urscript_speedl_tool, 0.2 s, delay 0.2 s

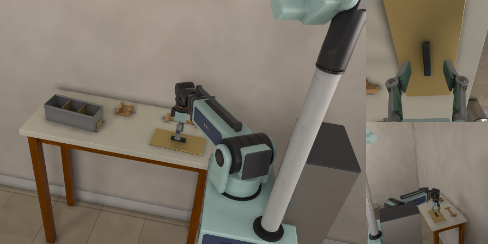R 90 994 1308, -1 100 0, -19 0 -98, 56. Base. Camera 1050, 6 58 81, 99 -11 0

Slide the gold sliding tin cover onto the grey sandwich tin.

speedl(in_tool([0.000, 0.000, 0.009, 0.00, 0.00, 0.00]), a=5)
rq_move(106)
set_base([0.000, 0.000, 0.00])
